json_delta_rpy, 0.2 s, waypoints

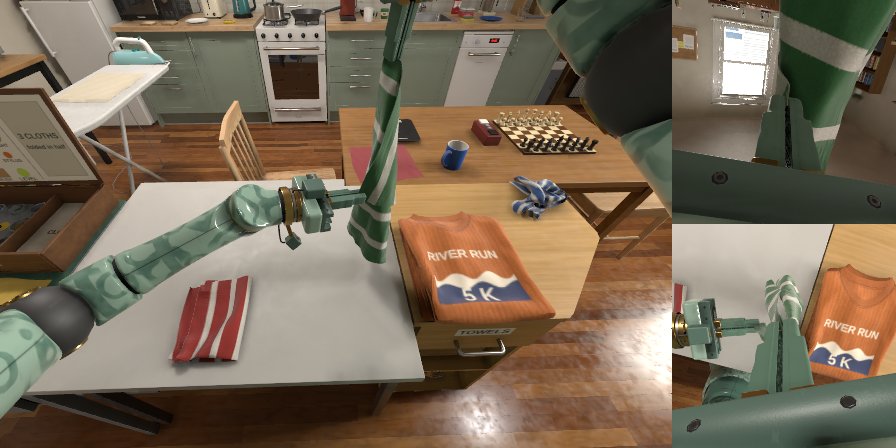R 609 -85 1286, 26 7 -96, 51 -86 7, 1. L 553 -43 1047, 34 -93 -13, 94 33 7, 2. Base. Head 0 46. Camera 140 0 1396, 70 0 -72, 0 -100 0

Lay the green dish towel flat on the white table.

{"right": {"position": {"x": 0.2, "y": -1.9, "z": -1.2}, "rotation": {"roll": 2.1, "pitch": 0.0, "yaw": -7.1}, "grip": 0.00}, "left": {"position": {"x": 1.2, "y": 13.5, "z": 3.7}, "rotation": {"roll": 3.2, "pitch": -1.1, "yaw": 0.9}, "grip": 0.00}, "base": {"forward": 0.0, "left": 0.1, "turn_left": 0.0}}
